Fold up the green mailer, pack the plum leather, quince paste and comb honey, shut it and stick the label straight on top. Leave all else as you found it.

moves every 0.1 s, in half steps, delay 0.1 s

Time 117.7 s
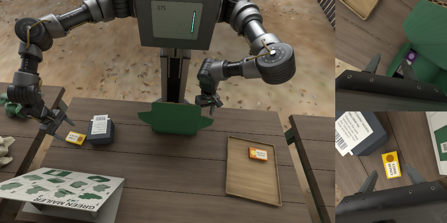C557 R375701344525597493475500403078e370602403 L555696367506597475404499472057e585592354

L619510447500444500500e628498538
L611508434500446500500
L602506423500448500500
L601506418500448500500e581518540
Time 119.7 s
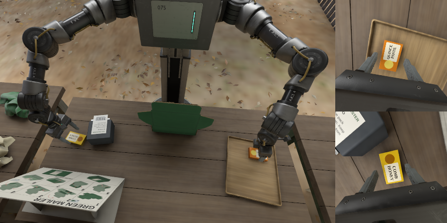C557 R375715344525597494475500403075e373610401 L620714323525597495480500402073e626607368

R500530503500500500496 L501530502498502501496
R501510502500500500500 L501512502
R498504501500500500496 L501504502499500498496
R500502500
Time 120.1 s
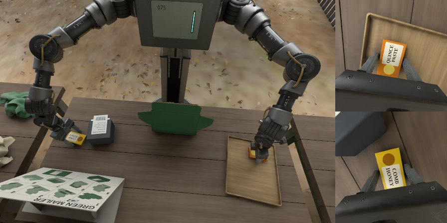C557 R375721345525597493474500403067e375616399 L620720323525597495480500402065e624612368

R500502500500500500496 L499502498500500500496
R502500499
R500500500500500500496 L499502498500500500496
hold
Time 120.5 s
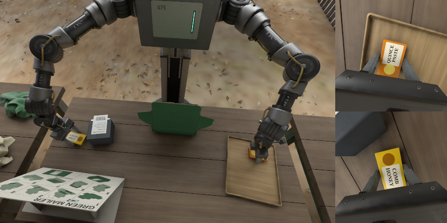C557 R375721345525597493474500403059e375616399 L620720323525597495479500402058e624612368

R500500500500500500496 L499502498500500500496
L500502500
R502500499500500500496 L500502500498500501496
hold
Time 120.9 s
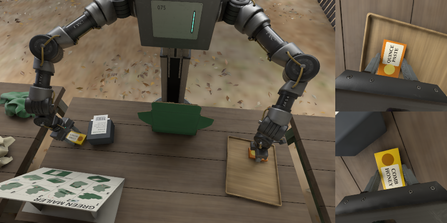C557 R375721345525597493474500403057e375616399 L620720323525597495479500402055e623613367

hold
R502448499 L498452501
R506396501500504500500 L497408503501504502500
R514364504500518500500 L492406506500520500500
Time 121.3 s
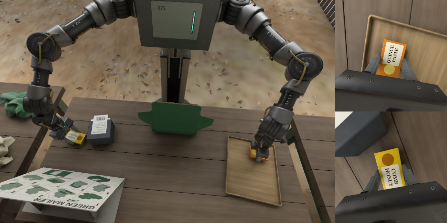C557 R375715344525597493474500403057e374614400 L620715323525597494479499402055e625611368

R527370511500536500500 L485442517500540500500
R550384514500550500500 L475466520500554500500
R575408517502556499500 L468478521500560500500
R600444519502556499500 L460480524500562500500
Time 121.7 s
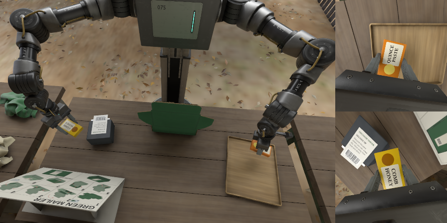C557 R383690347522597487449499414057e364599411 L616703326522597487451500413055e632600372

R616474522500554500500 L459478528500562500500
R622492527500552500500e509504485 L460478530500562500500e529492526
R626498529499550498500e521500465 L461480529500562500500e529498526
R626500529500548497500 L465482526500562500500
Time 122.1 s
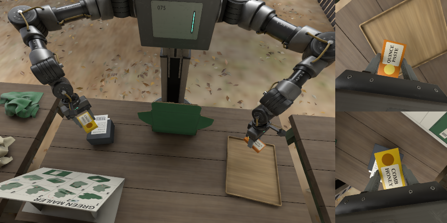C557 R406685351515597479421499439057e363597413 L608699332515597478418500442055e637597376

R625504528500546497500 L465480523501562502500
R618520525502548499500 L462480526501562502500
R603532522500548500500 L459478528500562500500
R564524515500534500500 L460478530500562500500
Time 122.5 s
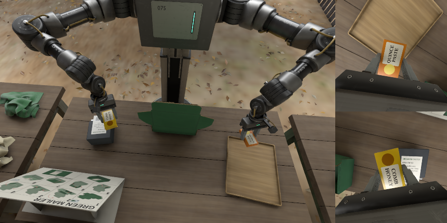C557 R431688356508597475405500468057e372599400 L600695337504597475401499483055e642596381

L460478527500562500500
R501500502 L463480525500562500500e508484509
L468482521500558500500e506486508
L482490512500538500500e505492506
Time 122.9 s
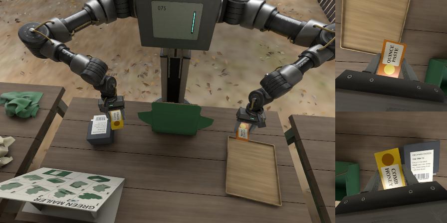C557 R437690357505597475402499479057e379601392 L592691343493597475404500527055e645594384

Le504500505
hold
hold
hold
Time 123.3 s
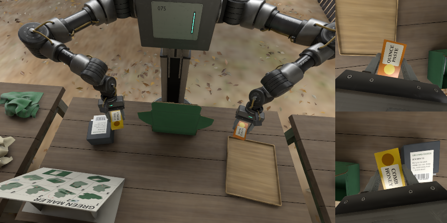C557 R437690357505597475402499479057e379601392 L591690344490597476408500538055e646593385

hold
R498500501
R498500501
hold
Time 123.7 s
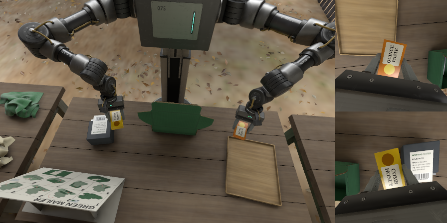C557 R437690357505597475402500479057e379601392 L591690344490597476407500538055e646593385

hold
hold
B496500500
B486500500
R500498503 B472500500
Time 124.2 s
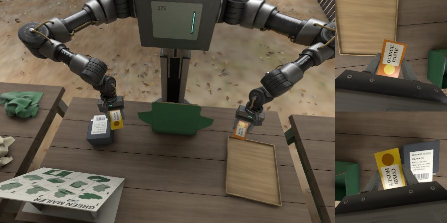C557 R437690358505597475402500479057e379601393 L591690344490597476407500538055e646593385

B458500500
B448500500
B442500501
B441500501
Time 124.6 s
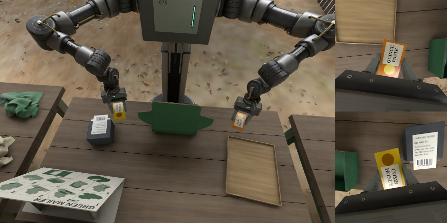C557 R438690374505597475402500479057e380601409 L593690360490597477407500538055e647593401

B443500501
B452500500
B463500500
B476500500
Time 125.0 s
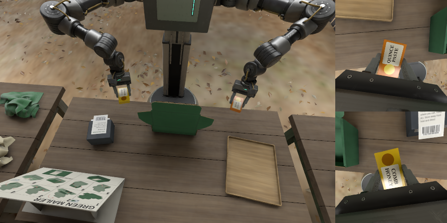C557 R440690398505597474402499479057e383601433 L595690385490597476407500538055e650593425

hold
hold
hold
hold
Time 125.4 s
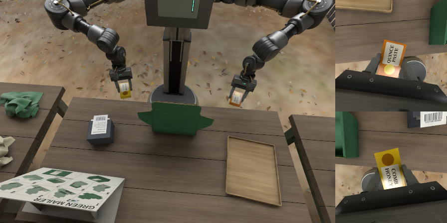C557 R441690404505597474402499479057e383601439 L595690391490597476407500538055e650593431

hold
L494496505
L455500495500494500500
L412504484500488500500e428494427
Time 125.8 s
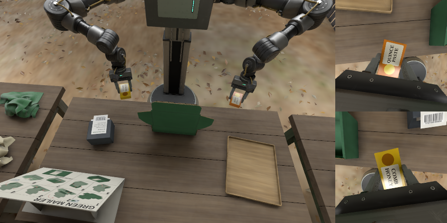C557 R441690404505597474402499479057e383601439 L595690391490597476407500538055e650593431

L387504478500488500500e400492411
L381502480500490500500
L386504486500490500500
L386500486498490501500
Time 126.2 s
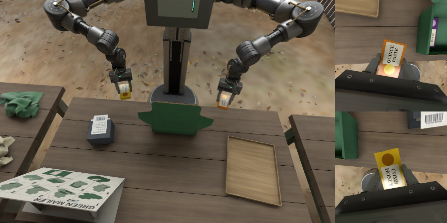C557 R441691403505597475402500479057e383601439 L575691387492597476405500530055e632592416

L391504486500490500500
L387502484500490500500
L385502482500490500500e378504460
L385502482497490500500e378502470
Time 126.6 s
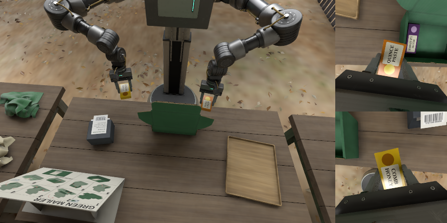C557 R441690404505597475402499479057e383601439 L552692384494597475403500523055e608594404

L387502484497490500500
L391504486500490500500
L389502484500488500500
L397502483498488501500
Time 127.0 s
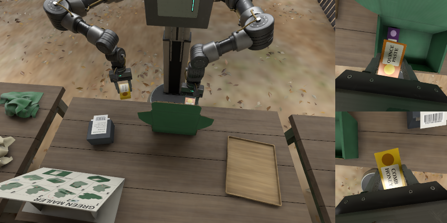C557 R441690404505597475402500479057e383601439 L528693381496597474401500516055e583595400

L431500491498492501500
hold
L500498500
hold
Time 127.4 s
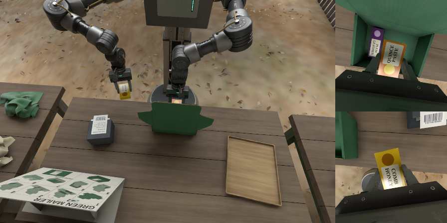C557 R440690404505597475402500479057e383601439 L513693379498597474400500510055e568598400

hold
hold
L501524479
L503552459
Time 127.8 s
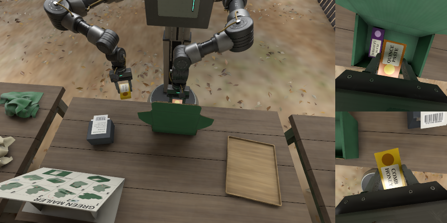C557 R441690404505597475402500479057e383601439 L513693379497597474400500510055e569598400

L504574466
L501582486
L500588500e479558509
L500582503
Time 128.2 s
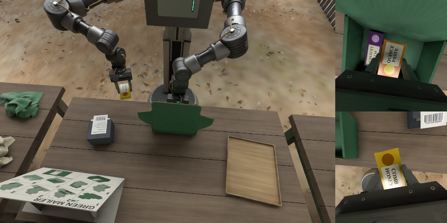C557 R441690403505597475402500479057e383601439 L514706373497597474400500510055e566607401

L500558503
L500536503500500500510
L500522500501502502509
hold
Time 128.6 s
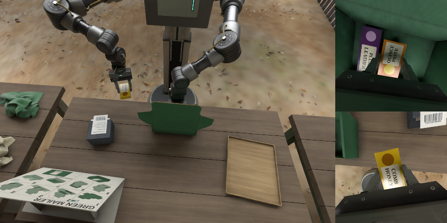C557 R441690404505597474402500479057e383601439 L513717373499596473400501510059e563615403

L507522499503500503500
hold
hold
hold
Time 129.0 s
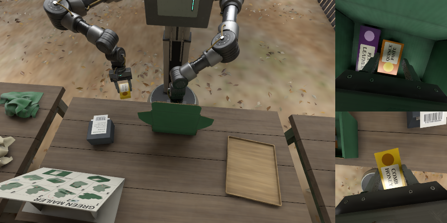C557 R440690404505597474402500479057e383601439 L513717373500596473401502510063e562615403

hold
R545502476500508500500 L507468499
R590506458500516500500 L508416501
R616506450501518502500 L506376508
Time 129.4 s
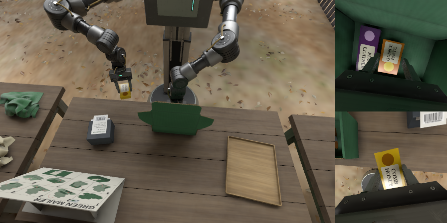C557 R443690403505596474402500481057e386601436 L513716374500596474401503510064e563614403

R617502454500516500500 L516378526501502504500
R614502457499516498500 L545410546501510502500
R610504458499518498500e622504448 L577448561500520500500e596448497
R610506455500516500500e627488454 L604478565500524500500
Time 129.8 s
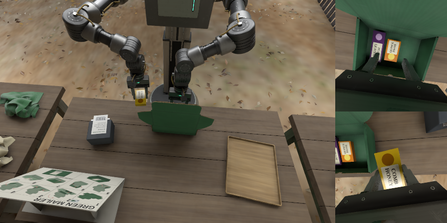C557 R466691392502597475400500493057e409603420 L518694378497596474401500513064e573598400

R612504454498516501500e628484464 L614488562500526500500
R613504452498516501500e628492474 L620492563502526499500
R604504457499518498500e621504484 L609490561503526500500
R564504474499512498500 L569494544502516499500
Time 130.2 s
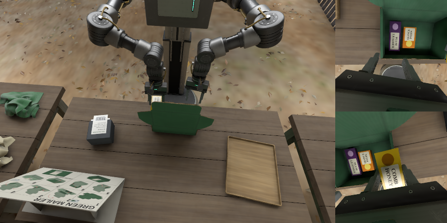C557 R489693382498597475400499505057e436601412 L539690390492596474405500530064e597592401

R521498491 L525496518500506500500
hold
hold
hold
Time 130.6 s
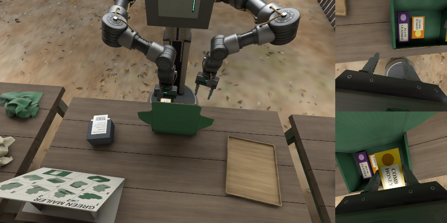C557 R497693379497597474401500510057e445602411 L549689395490596475407500537064e608592404

R504500502
hold
R504498502 L503498500
R503500500 L502498499
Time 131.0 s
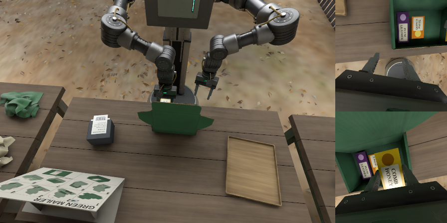C557 R498693379498597474400500510057e445602411 L549689395490596475407500537064e608592404

hold
R503500500
hold
L501500502
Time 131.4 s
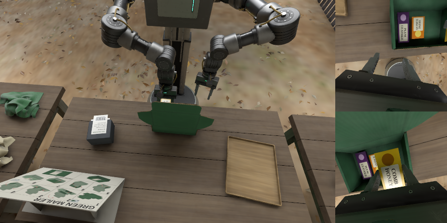C557 R498693379498597474400500510057e446602411 L549689395490596475407500537064e608592404

hold
R492518486
R485544469
R483566470
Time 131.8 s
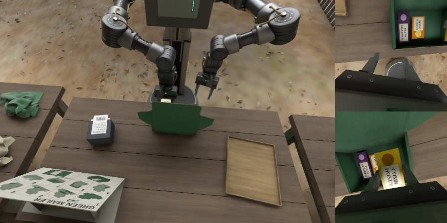C557 R498694378498597474400500510057e446603411 L549689395490596475407500537064e608592404

R492578483
R497584497
R501586502
R501566502
